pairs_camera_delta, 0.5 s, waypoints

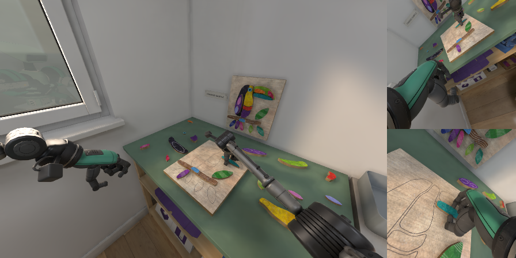R 188 174 665, 0 88 48, 73 -33 60, 9, tips 18 30 106, 18 63 108, 6 45 65, -10 42 58, -22 41 52. L -254 167 411, 0 88 47, -67 36 -65, 17, tips 17 -25 106, 17 -69 108, 6 -43 74, -10 -40 66, -21 -39 60. Base. Camera 1288, -1 -88 -48

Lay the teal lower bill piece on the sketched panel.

R: position x=+0 y=+1 z=+1 grip=+1 thumb thumb_x=+0 thumb_y=-1 thumb_z=+0 index index_x=+0 index_y=+1 index_z=+0 middle middle_x=+0 middle_y=-1 middle_z=+0 ring ring_x=+0 ring_y=+0 ring_z=+0 little little_x=+0 little_y=+0 little_z=+1 | L: position x=+0 y=+0 z=+0 grip=-1 thumb thumb_x=+0 thumb_y=+0 thumb_z=+0 index index_x=+0 index_y=-1 index_z=+1 middle middle_x=+0 middle_y=+0 middle_z=+0 little little_x=-1 little_y=+0 little_z=-1 | base forward=+0 left=+0 turn_left=+0.0
